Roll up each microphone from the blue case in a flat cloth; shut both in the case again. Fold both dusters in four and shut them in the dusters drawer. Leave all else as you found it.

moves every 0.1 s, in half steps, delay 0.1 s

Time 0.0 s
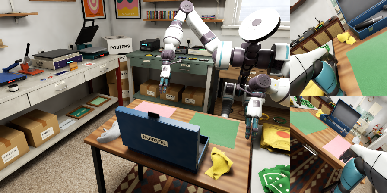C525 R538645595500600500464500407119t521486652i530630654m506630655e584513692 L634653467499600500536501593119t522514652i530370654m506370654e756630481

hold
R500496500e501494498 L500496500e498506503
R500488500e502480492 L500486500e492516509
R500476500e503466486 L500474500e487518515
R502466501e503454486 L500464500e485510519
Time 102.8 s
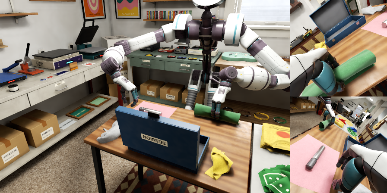C525 R475637521500600500584500446044t521526653i530590655m506590654e455578643 L606654512500600500549500587031t522470653i530418655m506417654e734617546

L500496500
hold
hold
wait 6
L495494496e498496492
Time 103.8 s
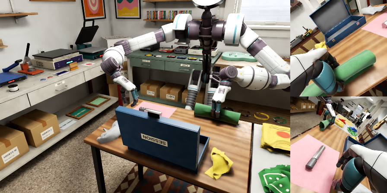C525 R475637521500600500584500446044t521526653i530590655m506590654e455578643 L606654511500600500549500587031t522469653i530418654m506417654e734617545

L490488489
L482480478
L474476471501500502500
L464472465498500501500
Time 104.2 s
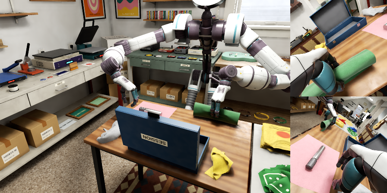C525 R475637521500600500584500446044t521526653i530590655m506590654e455578643 L604651509500600500550500587031t522469653i530418654m506417654e732617543

L452470464
L445470463498500501500
L443474464498500501500
L442478467496500502500e437514470
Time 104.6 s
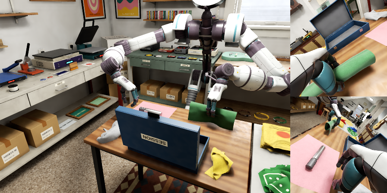C525 R475637521500600500584500446044t521526653i530590655m506590654e455578643 L594646501499600500550500587031t522469653i530418654m506417654e721621537

L440480470496500502500e435512470
L437480470496500502500e433512471
L435480470496498502500e430512473
L436482472496498502500
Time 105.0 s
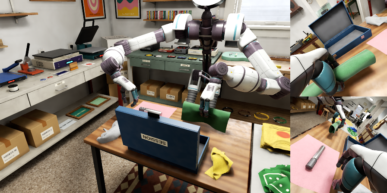C525 R475637521499600500584500446044t521526653i530590655m506590654e455578643 L582642495499600498550502587031t522469653i530418654m506417654e708623531

L434482473496500502500
L435482470496500502500
L435480470496500502500
L438482471496500502500
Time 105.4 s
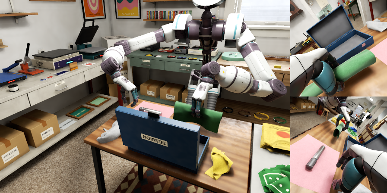C525 R475637521500600500584500446044t521526653i530590655m506590654e455578643 L569639489498600496549504587030t522469653i530418654m506417654e694625527

L438482471497500504500
L441486468497500504500e443492482
L440488463495500503500e445490481
L445490459e449490484
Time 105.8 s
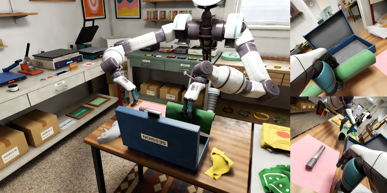C525 R475637521500600500584500446044t521526653i530590655m506590654e455578643 L557636482497600495549506587030t522469653i530419654m506417654e681625523

L447494458496500502500e451492487
L450494451496500505500e453490488
L451498449e456490489
L453500448495498503500e457490491
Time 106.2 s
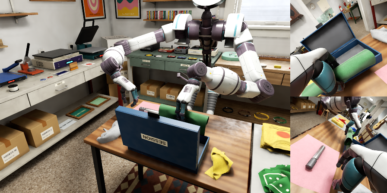C525 R475638521500600500584500446044t521526653i530590655m506590654e455578643 L546635473495600492549509587030t522469653i530418654m506417654e670623520

L454500445495498503500e459486490
L454500445495500503500
L456502446495500503500
L459502451
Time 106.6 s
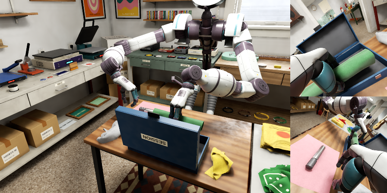C525 R475638521500600500584500446044t521526653i530590655m506590654e455578643 L536635462494599490548511587030t522468653i530419654m506417654e661620517

L466502457496500505500
L475498470
L485498481
L494498492
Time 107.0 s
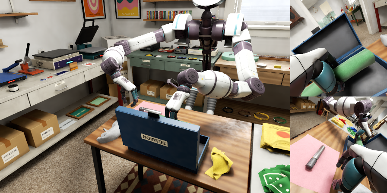C525 R474638521500600500584500446044t521526653i530590655m506590654e455578643 L530636454493599488548514587030t522468653i530419654m506417654e654618516

hold
hold
hold
hold
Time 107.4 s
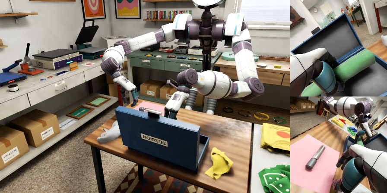C525 R475637521500600500584500446044t521526653i530590655m506590654e455578643 L529636453492599488548514587030t522468653i530419654m506417654e653618516

hold
L500500500
hold
hold
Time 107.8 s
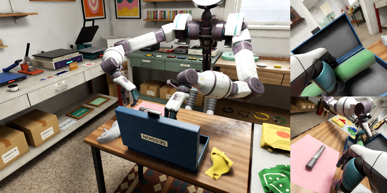C525 R475637521500600500584500446044t521526653i530590655m506590654e455578643 L529636453492599488548514587030t522468653i530419654m506418654e653618516

hold
hold
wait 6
L501502502
L501506502
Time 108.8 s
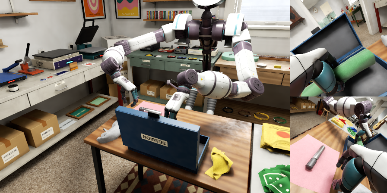C525 R475637521500600500584500446044t521526653i530590655m506590654e455578643 L529636453492599488548514587030t522468653i530419654m506418654e653618516

L501514502
L500520500499500498500
L500528500
L500532500e504506503
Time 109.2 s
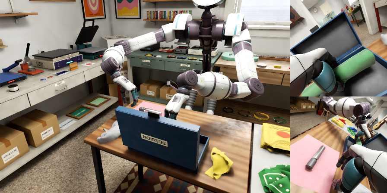C525 R475637521500600500584500446044t521526653i530590655m506590654e455578643 L529639453493599488548514587030t522468653i530419654m506418654e654619517

L500534500
L499532498
L497528495
L495528491
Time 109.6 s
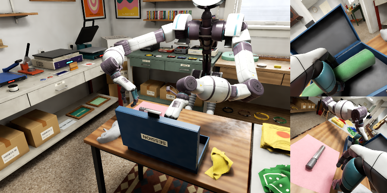C525 R475637521500600500584500446044t521526653i530590655m506590654e455578643 L529646453493599488548514587030t522468653i530419654m506418654e654621518

L492526484
L488522481
L487518475
L487516475
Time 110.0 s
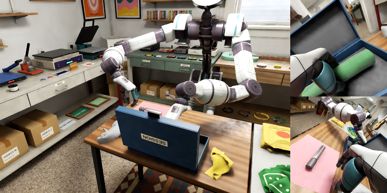C525 R475637521500600500584500446044t521526653i530590655m506590654e455578643 L528652450493599488548514587030t522468653i530419654m506418654e652622519

L485510472
L484506472498500501500
L486504473
L488506477
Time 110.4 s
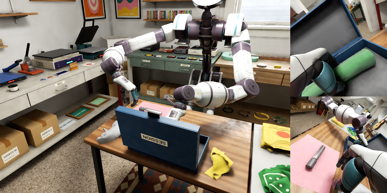C525 R475637521500600500584500446044t521526653i530590655m506590654e455578643 L525654445493599488548514587030t522468653i530419654m506418654e648620519

L492504484496500502500
L494502492
L498500496
Le500492496
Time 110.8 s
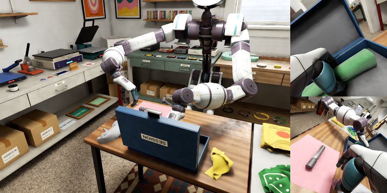C525 R475638521500600500584500446044t521526653i530590655m506590654e455578643 L523656441493599486548516586030t522468653i530419654m506418654e645620519

hold
hold
hold
hold
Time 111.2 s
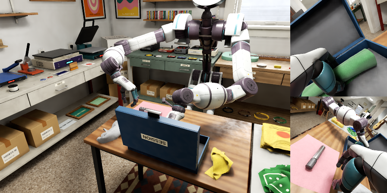C525 R475637521500600500584500446044t521526653i530590655m506590654e455578643 L523656441493599486548516586030t522468653i530419654m506418654e645619518

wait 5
L500500500
L500502500
L500504500
L500504500
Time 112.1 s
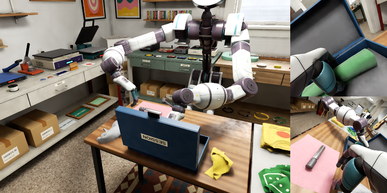C525 R475637521500600500584500446044t521526653i530590655m506590654e455578643 L523656441492599486548516586030t522468653i530419654m506418654e645619519

L500506500
L500506500
L501504502
L500498500
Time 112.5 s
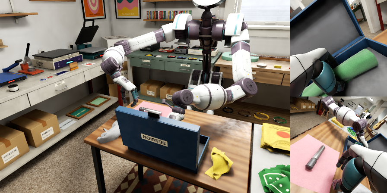C525 R475637521500600500584500446044t521526653i530590655m506590654e455578643 L522658441492599486548516586030t522468653i530419654m506418654e645619519

L500498500
hold
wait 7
L501500502t501485496i499510497m500505498
Lt500499500i499497500m500494500
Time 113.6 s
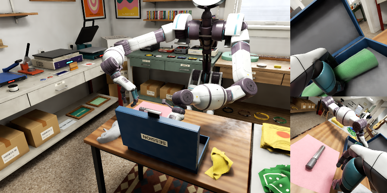C525 R475637521500600500584500446044t521526653i530590655m506590654e455578643 L522658441492599486548516586029t522468652i530419654m506418654e645619519

Lt500513501i500484500m500484500
L500498500t500518501i500482500m500483500
Lt500519500i500484499m500486499
Lt500514500i500493500m500495500
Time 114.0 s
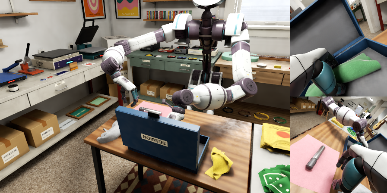C525 R475637521500600500584500446044t521526653i530590655m506590654e455578643 L522657441492599486548516586058t522480653i530402655m505401655e645619519

Lt499510500i500499500
hold
Lm500501500
L501504502t500503500i500501500
Lt500502500
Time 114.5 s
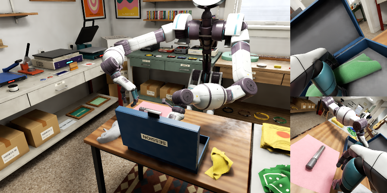C525 R475637521500600500584500446044t521526653i530590655m506590654e455578643 L522657441493599486548516586071t521489653i530398654m505398654e645619519

Lt500501500
Lt500500499
L501502502t500499500
hold
Lt500498500
hold
Lt501498500
L500500500t501498500
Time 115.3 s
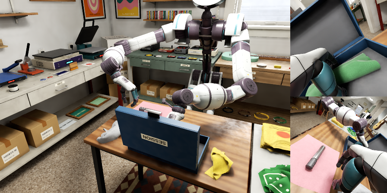C525 R475637521500600500584500446044t521526653i530590655m506590654e455578643 L523657441493599486548516586067t522486653i530399654m505398654e645619519

hold
Lt500498501
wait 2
L502498499502500499500
L502492499
L500484500502500499500
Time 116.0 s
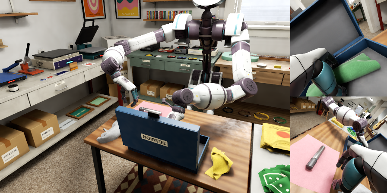C525 R475637521500600500584500446044t521526653i530590655m506590654e455578643 L523657441493599487548515586066t522485654i530399654m505399654e645619519

L500476500502500499500
L500468500504500498500
L500464500504500498500
L501462502505500497500
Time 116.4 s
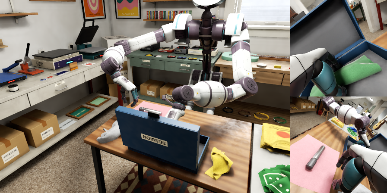C525 R475637521500600500584500446044t521526653i530590655m506590654e455578643 L523652441494599488548513587066t522485654i530399654m505399654e645618518

L505464504
L505462504505500497500
L505466506505500497500
L505466504504500495500
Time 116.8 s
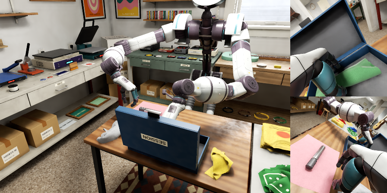C525 R475637521500600500584500446044t521526653i530590655m506590654e455578643 L524644442495600492548510587066t522485654i530399654m505399654e644615516

L504474507
L502480504504500498500
L502488504
hold
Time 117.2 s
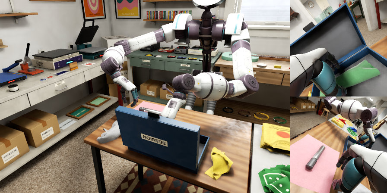C525 R475637521500600500584500446044t521526653i530590655m506590654e455578643 L525640443497600494548507587066t522485654i530399654m505399654e644613514

L500498500
hold
hold
hold
R500502500 L501498506502502499500t500498499i500504500m500504500
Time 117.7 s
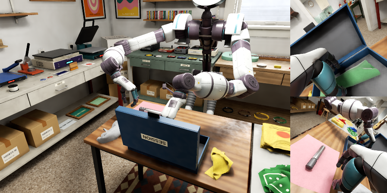C525 R475637521500600500584500446044t521526653i530590655m506590654e455578643 L525639444497600494548507587066t522485654i530399654m505399654e644612514

R497504499 L501496515502508499500t500494499i500507500m500507500e508494494
R497508499500498500500 L501494529504516498500t500491500i500510500m500510500
R496510497 L500494538506524495500t500496500i500505500m500505500
R495512498500496500500 L498494548507530496500t500497500i500504500m500504500
